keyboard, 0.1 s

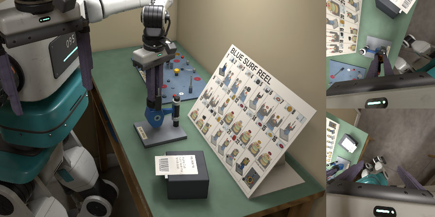R -199 353 559, 0 100 0, -78 0 -63, 128. L -19 602 953, 0 100 0, -73 0 -68, 17. Base. Camera 757, 1 56 83, 100 -1 0

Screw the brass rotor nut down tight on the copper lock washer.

L> e12 x17
